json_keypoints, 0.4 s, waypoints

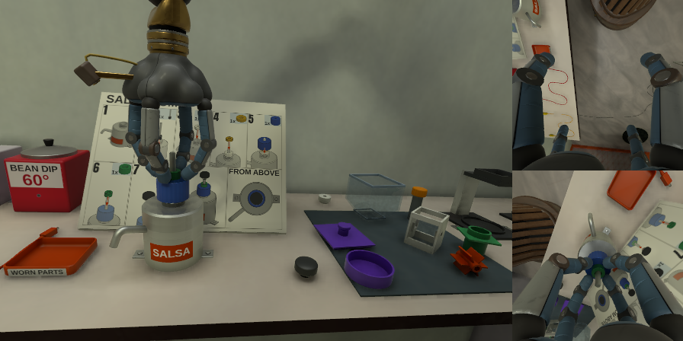R 547 128 932, 0 -1 -100, 79 -61 1, 34, tips 0 -26 179, 27 0 179, 0 27 179, -27 0 179. L 338 480 1086, 8 -3 -100, -91 -40 -6, 195, tips 0 110 179, 110 0 179, 0 -110 179, -110 0 179. Base. Camera 103 217 1062, 83 -48 -28, -48 -87 7
{"right": {"points": [546.2, 128.8, 1052.0, 525.5, 144.4, 931.8, 568.0, 111.6, 932.3], "thumb": [0.0, -26.4, 178.9], "index": [27.0, 0.1, 178.9], "middle": [0.1, 26.9, 179.0], "ring": [-26.5, 0.2, 178.9]}, "left": {"points": [328.7, 484.4, 1205.3, 239.7, 437.1, 1079.5, 436.6, 523.6, 1092.1], "thumb": [0.0, 109.8, 178.8], "index": [109.9, 0.0, 178.8], "middle": [0.0, -109.9, 178.8], "ring": [-109.9, 0.0, 178.8]}, "base": [0.0, 0.0, 0.000]}

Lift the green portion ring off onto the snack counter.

{"right": {"points": [546.3, 128.8, 1053.1, 535.9, 136.2, 933.0, 557.9, 119.7, 933.2], "thumb": [0.0, -17.5, 178.9], "index": [26.7, 0.1, 179.0], "middle": [0.1, 18.5, 179.1], "ring": [-17.9, 0.2, 178.9]}, "left": {"points": [328.9, 484.4, 1205.3, 239.8, 437.0, 1079.5, 436.7, 523.5, 1092.0]}, "base": [0.0, -0.1, 0.000]}
